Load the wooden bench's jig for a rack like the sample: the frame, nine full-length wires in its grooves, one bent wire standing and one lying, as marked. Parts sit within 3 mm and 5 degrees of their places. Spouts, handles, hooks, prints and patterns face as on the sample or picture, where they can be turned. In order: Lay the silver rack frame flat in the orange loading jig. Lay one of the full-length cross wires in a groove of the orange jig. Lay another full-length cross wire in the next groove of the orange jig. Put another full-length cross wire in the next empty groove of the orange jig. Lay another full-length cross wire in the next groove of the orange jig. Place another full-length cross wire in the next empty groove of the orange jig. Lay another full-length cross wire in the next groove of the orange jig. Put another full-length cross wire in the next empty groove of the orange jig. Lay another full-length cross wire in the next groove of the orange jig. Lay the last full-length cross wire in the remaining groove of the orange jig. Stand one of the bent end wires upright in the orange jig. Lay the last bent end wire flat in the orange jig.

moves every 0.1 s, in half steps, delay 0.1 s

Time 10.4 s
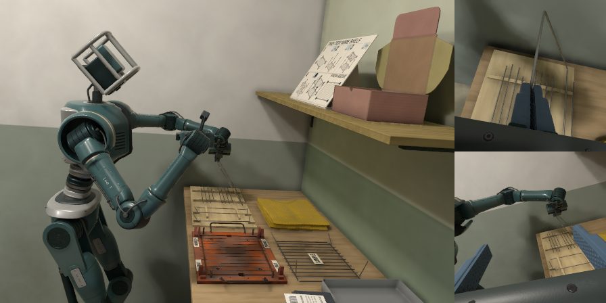C514 R479571589491510599600500509110e439625526 L501626736492574566599500511004e436580728

L542476504
L522488503
hold
L500500500
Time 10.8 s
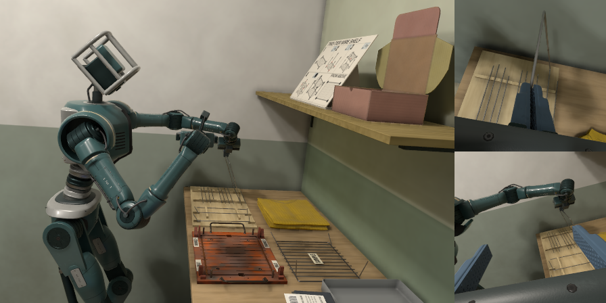C514 R479571589491510599600500509110e439625526 L511621737493575566599500511003e442578721

hold
L502500498
L516494500
L534488503
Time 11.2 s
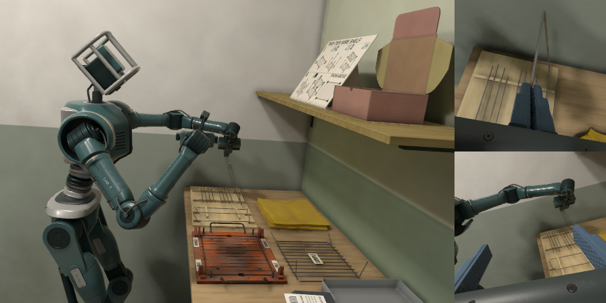C514 R479571589491510599600500509110e439625526 L511621737493574566599500511003e443578721

L550486505
L558484507502500500500
L550484505
L536488503
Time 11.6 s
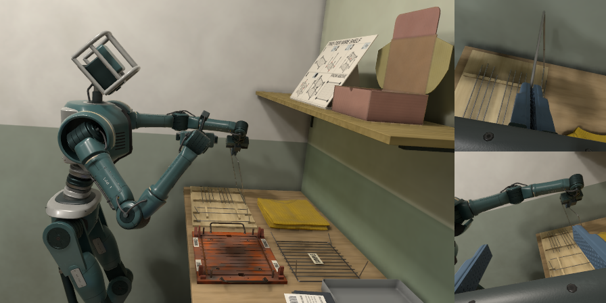C514 R479571589491510599600500509110e439625526 L522618739492574566599500512003e450576709

L520494503500500498500
hold
hold
hold
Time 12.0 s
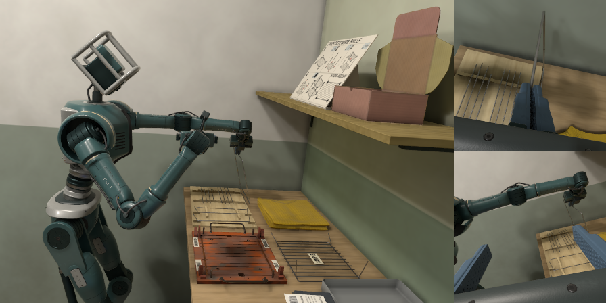C514 R479571589491510599600500509110e439625526 L526617739492574566599500512003e455576699

hold
hold
hold
hold
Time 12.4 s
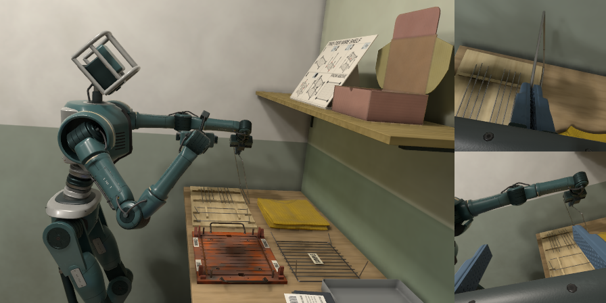C514 R479571589491510599600500509110e439625526 L526617739492574566599500512003e455576699

hold
hold
hold
hold
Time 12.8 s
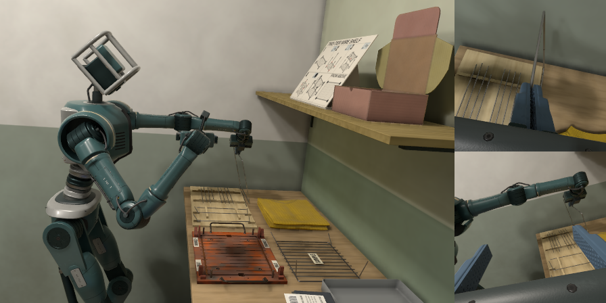C514 R479571589491510599600500509110e439625526 L526617739492574566599500512003e455576699

hold
hold
hold
hold
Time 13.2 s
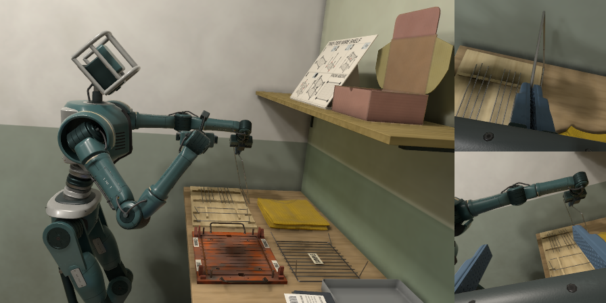C514 R479571589491510599600500509110e439625526 L526617739492574566599500512003e455576699

L500478498
L499458494500504500500
L497454481500514500500
L495458469500522500500
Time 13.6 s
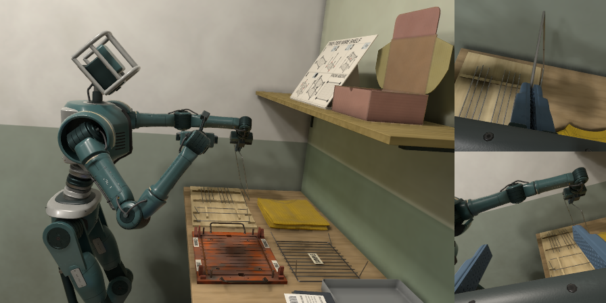C514 R479571589491510599600500509110e439625526 L525611738494574567600500509003e454574700

L490470460500528500500
L489482452500532500500
L488492448500534502500
L488496446500536502500
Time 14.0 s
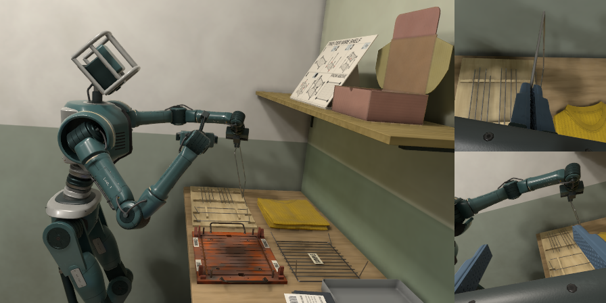C514 R479571589491510599600500509110e439625526 L523606728509574567599500486003e448570714

L488496446500536500500
L488496446498536500500
L488496446498536502500
L488496446500536500500
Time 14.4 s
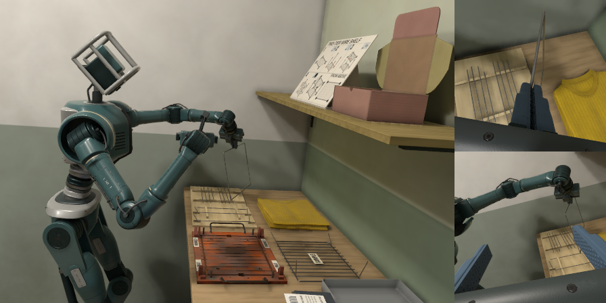C514 R479571589491510599600500509110e439625526 L520605716528574561591500459003e442570721

L488494446500534500500
L488494444500534500500
L488496444500536500500
L486496443500536502500
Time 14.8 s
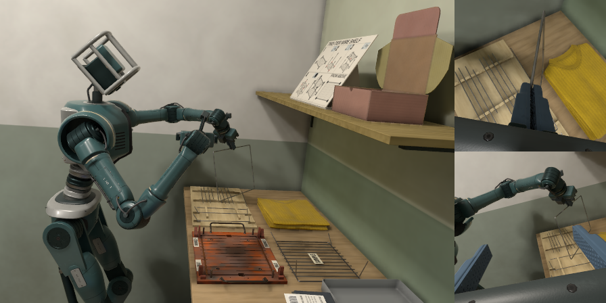C514 R479571589491510599600500509110e439625526 L518603704543574552577500436003e439570725

L486496445500536502500
L486496443500536500500
L486496443500536500500e491494509
L486496443500534500500e493494507
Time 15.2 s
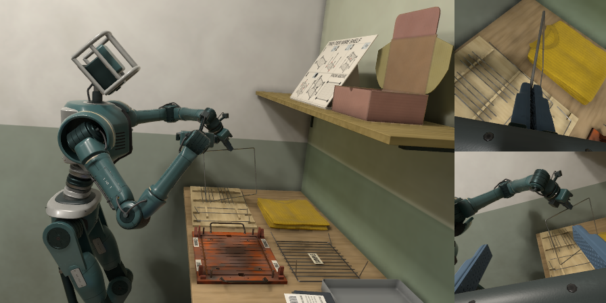C514 R479571589491510599600500509110e439625526 L515603691556574538556500417003e436570728

L484494443500534500500e493496507
L485496441500536500500
L484496443500536502500
L484494443498536502500
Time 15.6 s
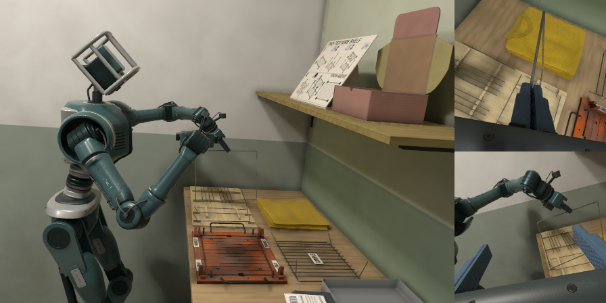C514 R479571589491510599600500509110e439625526 L511601677564574519528501404003e435569729

L484494443498536500500
L483496441500536500500
L483496441500536500500
L483496441500536500500
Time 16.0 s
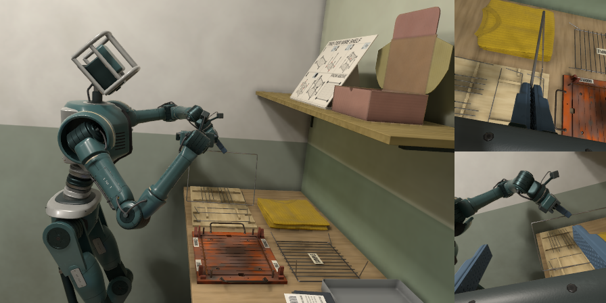C514 R479571589491510599600500509110e439625526 L507600666567574503504500400003e435569729

L480496442500536500500
L480496442500536500500e503492496
L480494442500536500500e505494495
L481494440500536500500e507502495
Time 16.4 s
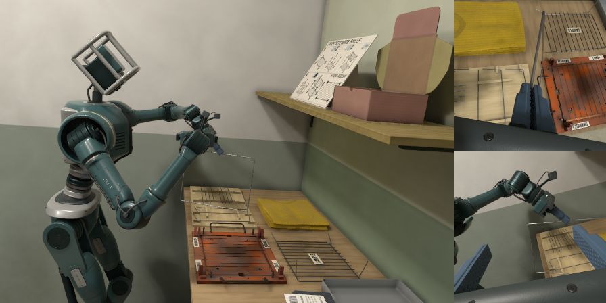C514 R479571589491510599600500509110e439625526 L503599653565574485476501403003e435569729

L480496442498536502500e510504489
L480496442498534502500e509502491
L480494444500534500500e512500488
L478494442500536500500e515502484
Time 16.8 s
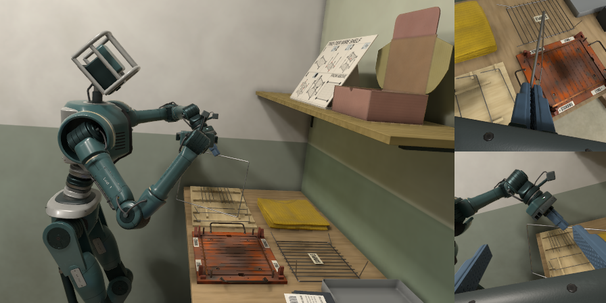C514 R479571589491510599600500509110e439625526 L499598640558574467451500413003e437569727

L478496442500536500500e515500484
L478496444500536500500
L477494448500534500500
L479494450500530500500
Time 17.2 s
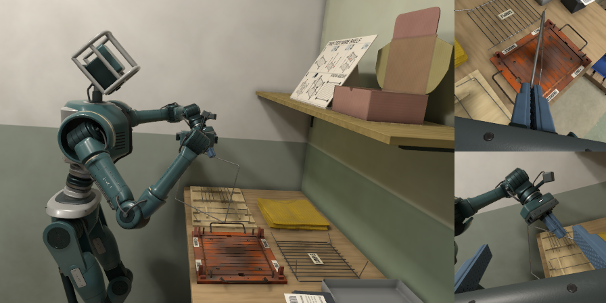C514 R479571589491510599600500509110e439625526 L494597627547574453429500430003e441569723

L484498461500524500500
L490498472498518502500
L494498485498512502500
L497498495500504500500
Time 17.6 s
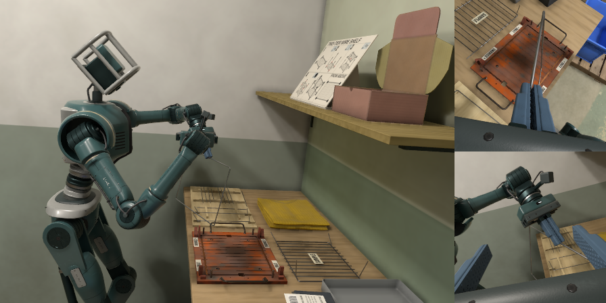C514 R479571589491510599600500509110e439625526 L491597619538574445418500443003e444570719

hold
hold
L500500500
B502501495
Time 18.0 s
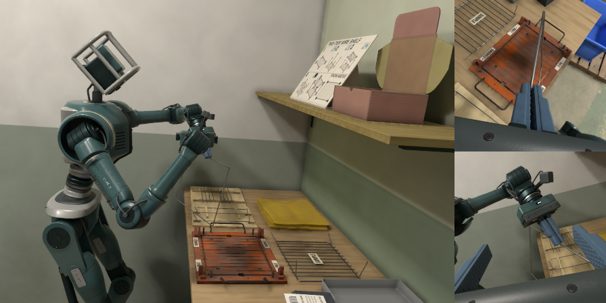C514 R479571589491510599600500509110e439625526 L491597619538574445417500444003e444570719

B506503483
B512505468
B518506454
B522508444
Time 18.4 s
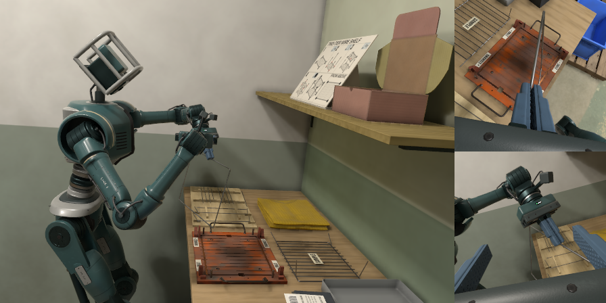C514 R480570584498510599600500502110e437625524 L494597613534574442414500449003e452570716

B525509435
B526510431
B526510431
B526509433
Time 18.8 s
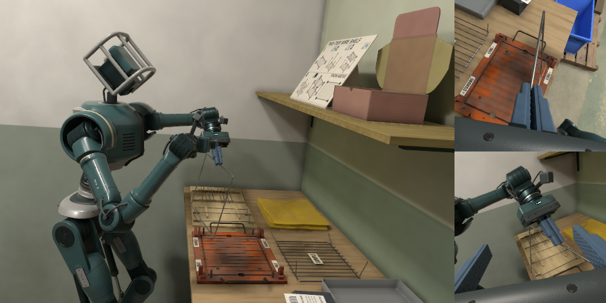C514 R483571567518510598598500482110e429625517 L502597593522574437405500468003e480570703

B524508438
B520507447
B515506459
B510504473
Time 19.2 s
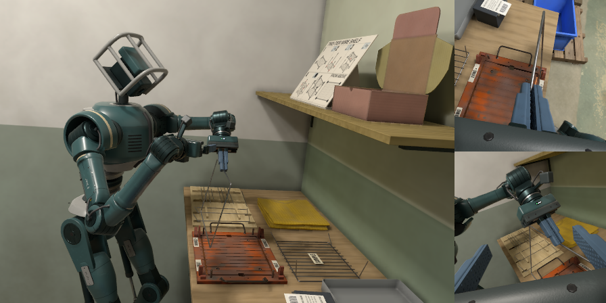C514 R483571552535510593594501465110e420625513 L506597574510575434401500485003e505570685

B504502488
hold
hold
hold
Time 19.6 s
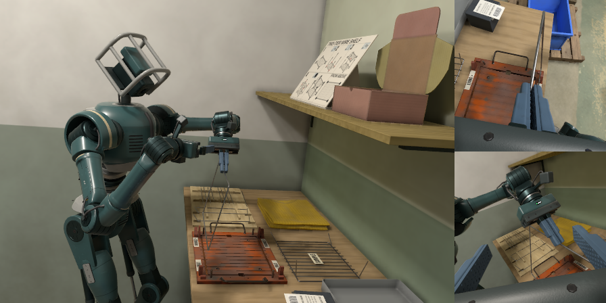C514 R482571549538510592592500461110e417625512 L506597571508574434401500488003e511570680

hold
hold
hold
L497520504
L497542508500498500500
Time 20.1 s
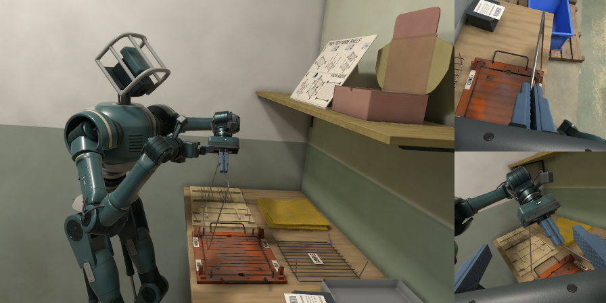C514 R482571549538510592592500461110e417625512 L506597571508574434401500488003e511570680

L497548510
L497542510
L497524506
hold
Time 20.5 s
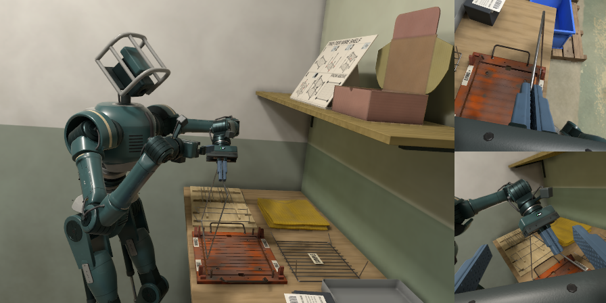C514 R482571549538510592592500461110e417625512 L506606572509574434401500487003e511575683

hold
L506514503498498502500
L509530505496498501500
L507546505
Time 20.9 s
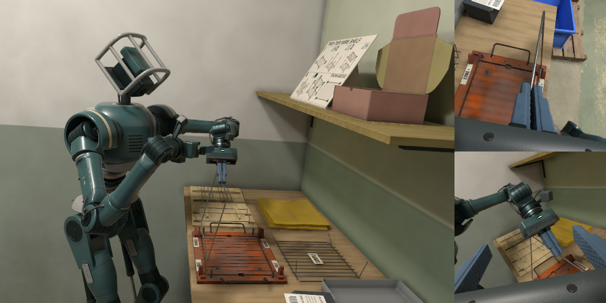C514 R482571549538510592592500461110e417625512 L506608573509574433401500487003e511576683

L502554502
L498548500
L500536502
L516524504
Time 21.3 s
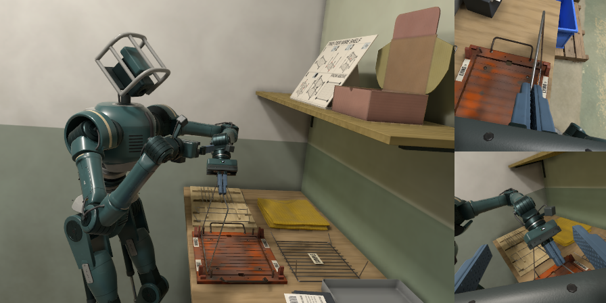C514 R482571549538510592592500461110e417625512 L507619573509573432401499486003e510583685

L536518505e499500510
L555528508
L567536510
L569544512
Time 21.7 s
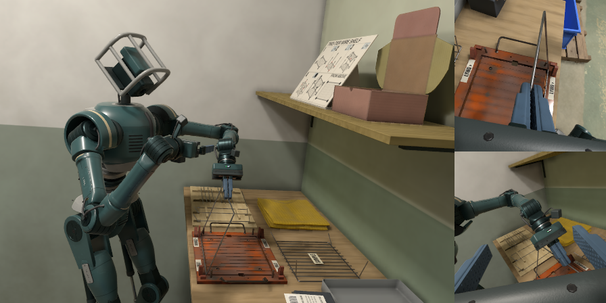C514 R482571549538510592592500461110e417625512 L514623574509572432401500487004e510584687

L569550512
L567558512
L563562512
L557566511
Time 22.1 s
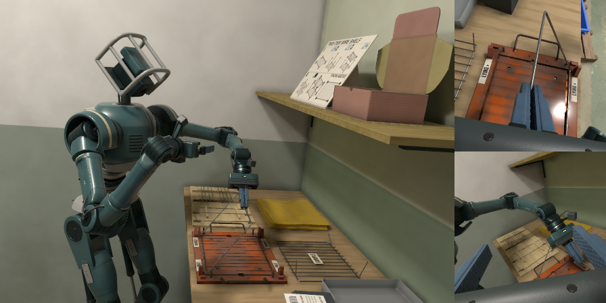C514 R482571549538510592592500461110e417625512 L530632576509572431401500487004e509588687

L551570510504500503500
L545572507
L540572506
L528560504
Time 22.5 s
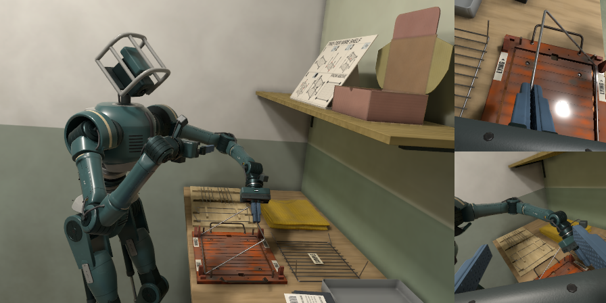C514 R482571549538510592592500461110e417625512 L543646578508573432401499487004e508595684

L518544503
L508524501
hold
L498502500
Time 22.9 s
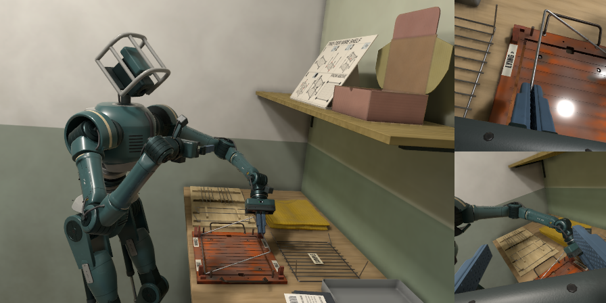C514 R482571549538510592592500461110e417625512 L547656579509573432401499487004e507600681

hold
L500504500
L506514501
L512526502
L518540503
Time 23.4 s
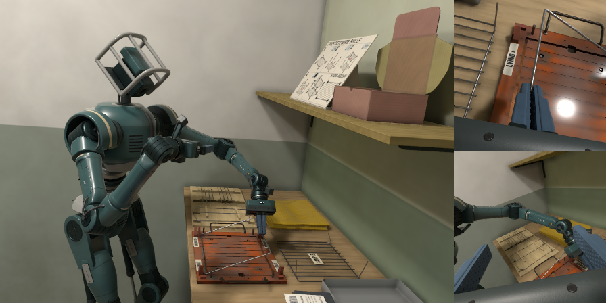C514 R482571549538510592592500461110e417625512 L548657579508573432401499487003e507601680

L522552503
L518556503
L510556501
L504542501
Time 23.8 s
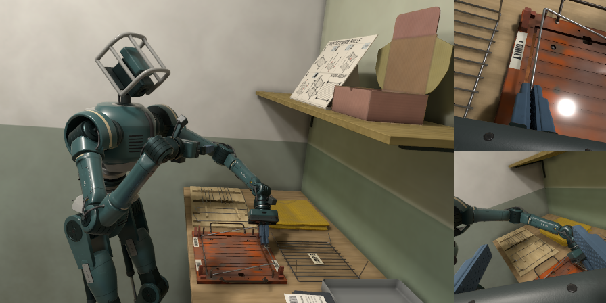C514 R482571549538510592592500461110e417625512 L552668580508574433401499486003e505607675

L502528500
L502514500
L500506500500500500510
L500502500500500500508
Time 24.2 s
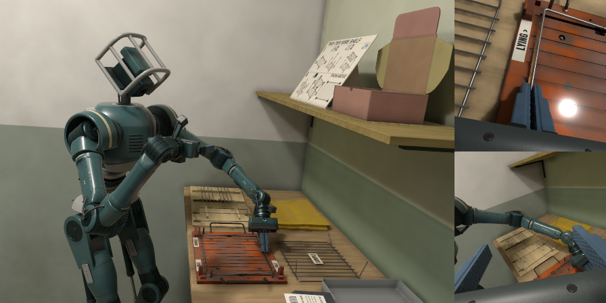C514 R482571549538510592592500461110e417625512 L553675580509573432401499486003e504610673

hold
hold
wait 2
L500502500
L500504500500498500489
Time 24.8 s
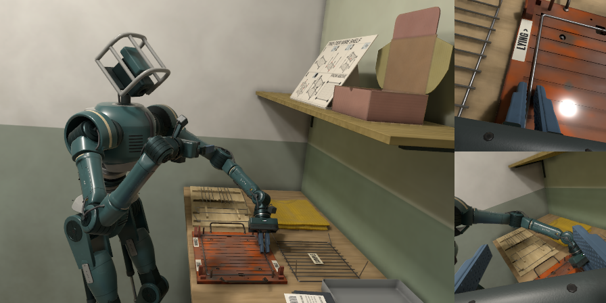C514 R482571549538510592592500461110e417625512 L553675580509573432401499486011e504611673

hold
hold
hold
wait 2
L500500500500500500510
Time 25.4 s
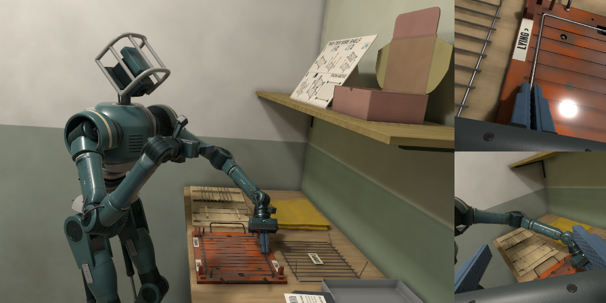C514 R482571549538510592592500461110e417625512 L553676580509573433401499485003e504611673

L500500500500500500508
hold
hold
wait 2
L500500500500500500489
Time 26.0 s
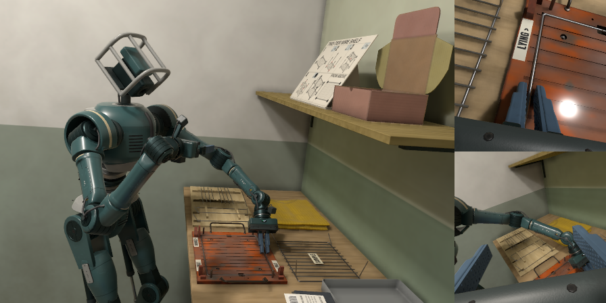C514 R482571549538510592592500461110e417625512 L553676580509573433401499485011e504611673

hold
hold
hold
L500500498
L500500498500502500500
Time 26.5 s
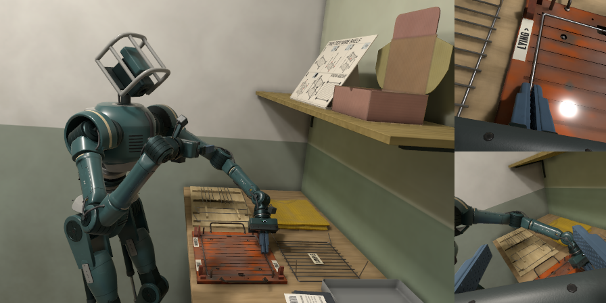C514 R482571549538510592592500461110e417625512 L553676580509573433401499485003e504611673

L500500498
hold
hold
hold
L500500500500500500510
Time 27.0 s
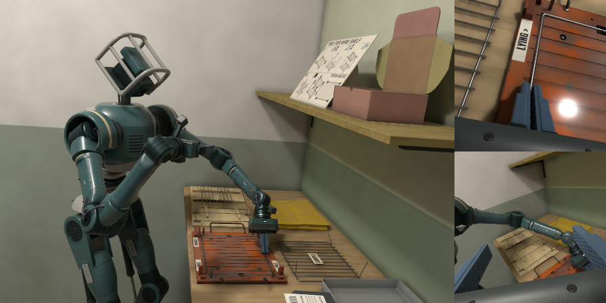C514 R482571549538510592592500461110e417625512 L553676579509573432401499486003e504611672

L500500500500500500508
hold
hold
hold
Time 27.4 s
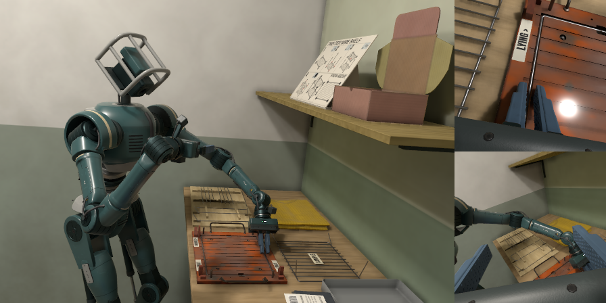C514 R482571549538510592592500461110e417625512 L553676579509573432401499486011e504611672

hold
L500480500
L501456504500498500500
L502434516502492500500
L501428533504484501500
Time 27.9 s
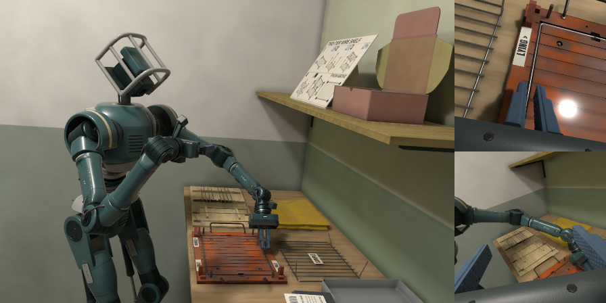C514 R482571549538510592592500461110e417625512 L553669580510573433401499485011e505608674

L500446551504474503500e511446562
L498474564505466505500
L499490571505462505500
L499498571505462505500
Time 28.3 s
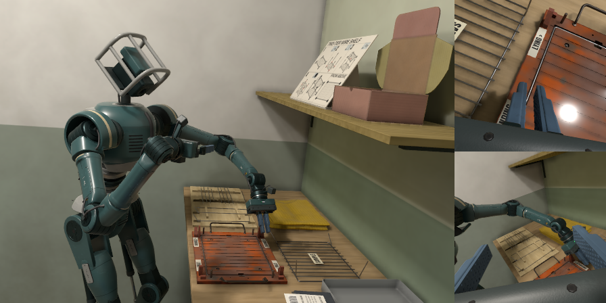C514 R482571549538510592592500461110e417625512 L553659592522576439407498464011e507597688

L499502571505462505500
L499502571505464505500
L499502571505464505500
L499502571505462505500
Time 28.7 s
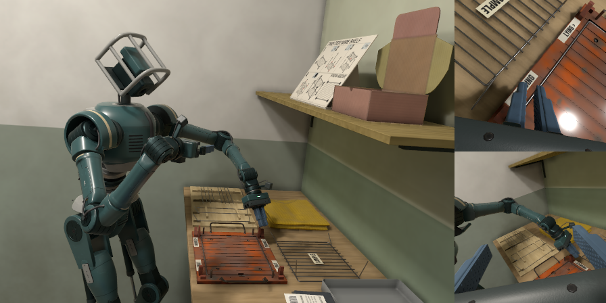C514 R482571549538510592592500461110e417625512 L552659608535579450420497440011e504594699

L497502570505462505500
L497502572506462503500
L497500572506464503500
L497500572504464503500
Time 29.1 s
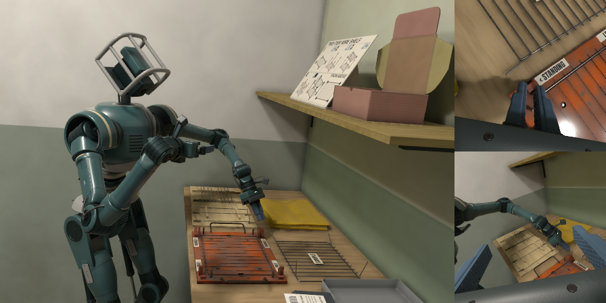C514 R482571549538510592592500461110e417625512 L552660624545582465441498420011e499594708

L497500572504462503500
L495502574504462503500e484488526
L495502574504464503500
L495500572502464502500
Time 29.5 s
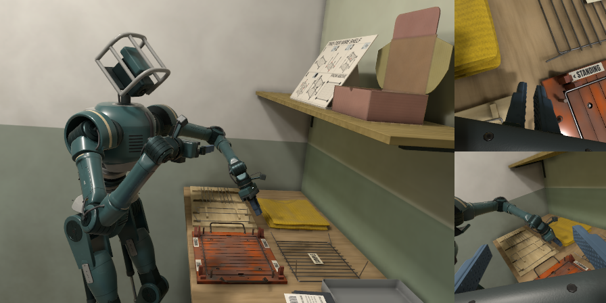C514 R482571549538510592592500461110e417625512 L551660640551584481466499406011e494592716

L495500574502462502500
L495500574502462502500
L495500572502464500500
L495500572502464500500
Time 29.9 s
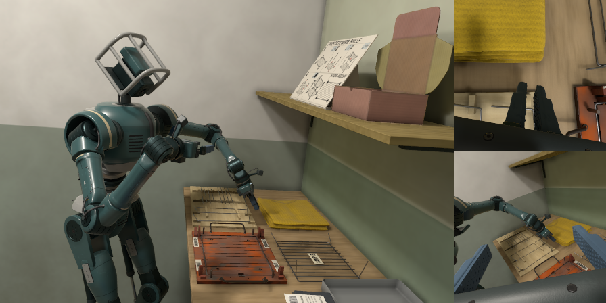C514 R482571549538510592592500461110e417625512 L550660657552585496493500400011e490590722

L495500574502462500500
L493500574500462500500
L493500572500464498500
L493500574502462498500
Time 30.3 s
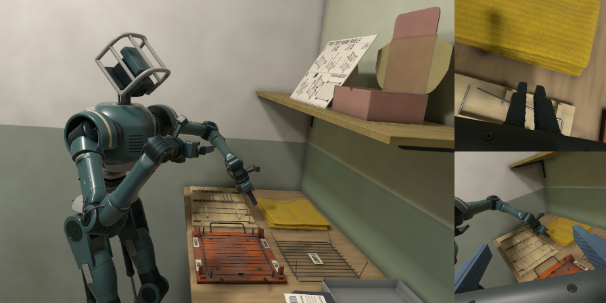C514 R482571549538510592592500461110e417625512 L548660673551585512522500402011e485588727

L491500573502462498500
L491500573502464498500
L493500574502464498500
L493500572505464497500
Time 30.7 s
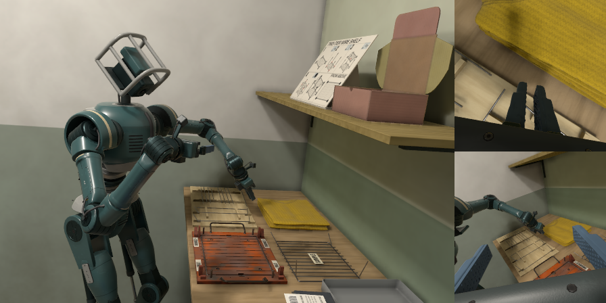C514 R482571549538510592592500461110e417625512 L546660689547584527548501412011e481586731

L491500571505462497500
L491498571505462497500
L491498573505464497500
L489500573505464497500
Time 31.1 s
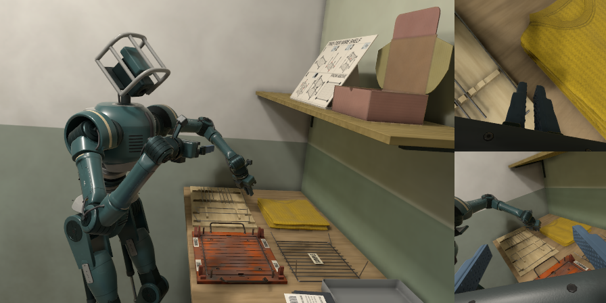C514 R482571549538510592592500461110e417625512 L545660705539582542571502430011e478584733

L489498573507464497500
L490498569507464497500
L492498570507464497500
L490498569509464497500
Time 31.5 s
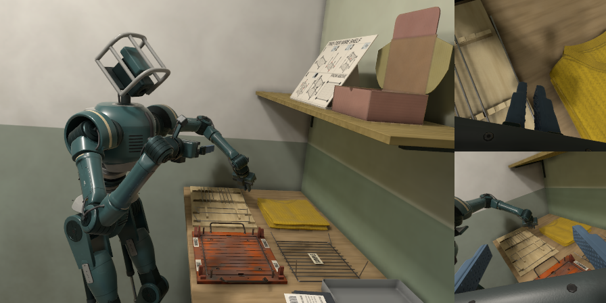C514 R482571549538510592592500461110e417625512 L542660721527579555588503452011e476583735

L490498569509464495500
L490498569507464495500
L487498571507464497500
L488500567507464497500
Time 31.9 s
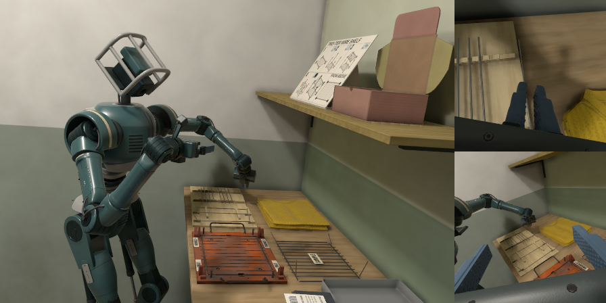C514 R482571549538510592592500461110e417625512 L540659737512575564598502479011e475583735

L491506561507466495500
L492512555507472497500
L492522539506480499500e514504490
L495528521504488499500e516506488
